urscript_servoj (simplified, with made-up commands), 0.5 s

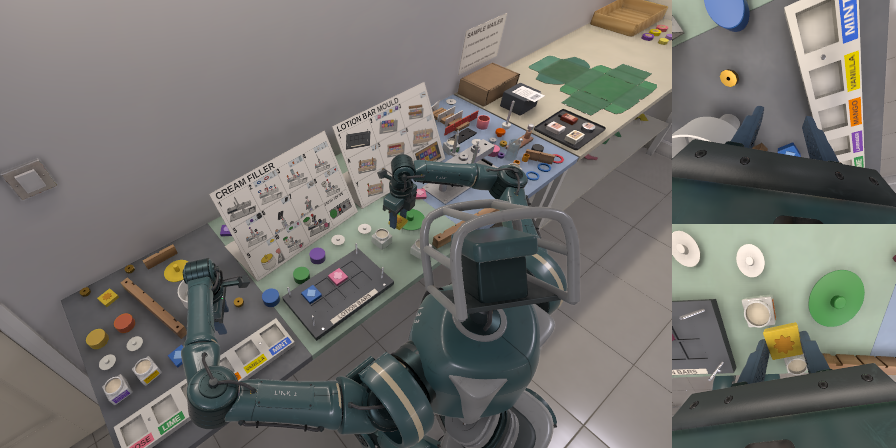R joints 93 48 -81 100 -87 100 42, 467 -226 102, 0 -1 -100, 19 -98 1, 43. L joints 116 55 -118 83 -75 86 -98, 509 371 93, 0 0 -100, -85 53 0, 55. Torso joints 249. Base. Camera -143 440 1056, 56 -39 -73, -61 -79 -5
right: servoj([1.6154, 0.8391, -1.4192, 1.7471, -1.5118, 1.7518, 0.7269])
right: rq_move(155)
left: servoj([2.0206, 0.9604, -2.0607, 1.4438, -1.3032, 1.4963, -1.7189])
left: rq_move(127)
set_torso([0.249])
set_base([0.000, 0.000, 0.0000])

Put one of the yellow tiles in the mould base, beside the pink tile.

right: servoj([1.6151, 0.5488, -1.4161, 1.6854, -1.5129, 1.7388, 0.1620])
right: rq_move(176)
left: servoj([1.9697, 0.9605, -2.0993, 1.0682, -1.2848, 1.5152, -1.6355])
